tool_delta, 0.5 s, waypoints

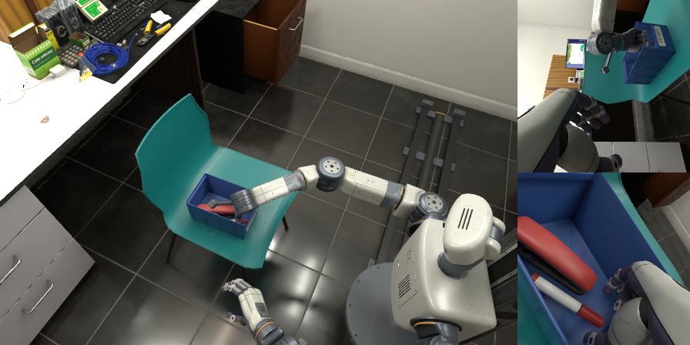R -48 1175 661, 1 99 -16, -6 16 99, 39, tips 15 10 124, 15 84 125, 7 43 70, -10 40 62, -22 41 55. L -53 968 277, -74 64 22, -6 26 -96, 46, tips 15 -16 124, 21 -77 125, 4 -77 125, -12 -78 122, -28 -79 109. Base. Camera 1692, 2 81 59, 100 -2 0

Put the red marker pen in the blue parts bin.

R500493437494539495504t500497500i500502500m499501503r500500503l500500503 L500500500500500500501t500500500i500500500m500500500r500500499l501500500 B500500500
